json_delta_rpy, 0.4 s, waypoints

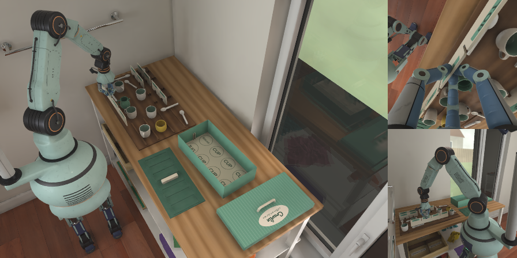R 260 -338 108, 1 4 -100, 3 -100 -4, 0, tips 0 -9 146, 5 5 146, -6 5 145. Base. Camera -1138 -50 1274, 58 -34 -73, -51 -86 0

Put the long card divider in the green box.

{"arm": {"position": {"x": -5.7, "y": -3.9, "z": 20.6}, "rotation": {"roll": 0.1, "pitch": 0.1, "yaw": 0.0}, "grip": 0.14, "thumb": {"thumb_x": 0.0, "thumb_y": 21.9, "thumb_z": -13.3}, "index": {"index_x": -23.5, "index_y": -15.9, "index_z": -20.6}, "middle": {"middle_x": 23.3, "middle_y": -15.3, "middle_z": -19.2}}, "base": {"forward": 0.0, "left": -0.1, "turn_left": 0.0}}
